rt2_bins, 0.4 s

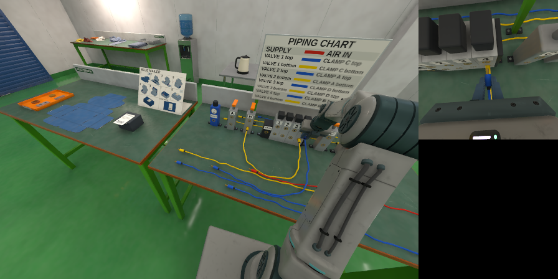R 668 -165 114, 42 -4 -91, -9 -100 0, 13. Base. Camera 4 172 607, 70 20 -69, 27 -96 0

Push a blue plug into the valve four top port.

0 129 128 127 128 128 128 255 128 128 128
